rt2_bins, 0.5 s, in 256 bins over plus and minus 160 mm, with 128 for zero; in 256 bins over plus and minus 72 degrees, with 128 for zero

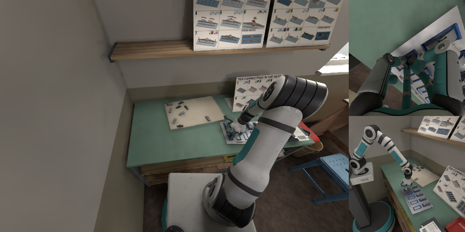R 480 -234 36, -5 11 -99, 2 -99 -11, 12, tips 0 -15 146, 25 -8 108, 8 11 146, -8 11 146, -25 -9 108. Base. Camera 19 186 794, 64 1 -77, 1 -100 0

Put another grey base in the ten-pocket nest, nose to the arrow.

0 128 128 124 128 128 128 255 128 128 128 128 128 128 128 128 128 128 128 128 128 128 128 128 128 128
